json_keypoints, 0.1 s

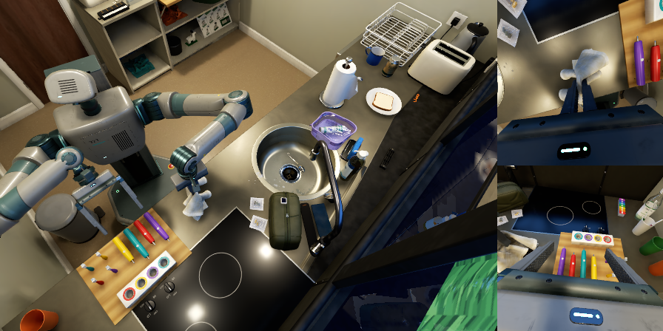R 538 -54 1123, 73 15 -67, 21 -98 0, 128. L 524 215 1023, 0 0 -100, 9 -100 0, 10. Base. Camera 996 142 2065, -39 27 -88, 51 86 4
{"right": {"points": [450.9, -73.0, 1203.4, 522.5, 17.9, 1122.9, 553.5, -126.8, 1123.1]}, "left": {"points": [524.2, 214.4, 1143.0, 525.3, 199.8, 1023.0, 522.7, 229.6, 1023.1]}, "base": [0.0, 0.0, 0.000]}

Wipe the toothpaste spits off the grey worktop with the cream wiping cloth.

{"right": {"points": [450.9, -72.9, 1203.4, 522.6, 17.9, 1122.9, 553.5, -126.8, 1123.1]}, "left": {"points": [525.5, 211.0, 1098.0, 526.5, 198.0, 977.9, 524.4, 224.1, 978.0]}, "base": [0.0, 0.2, 0.001]}
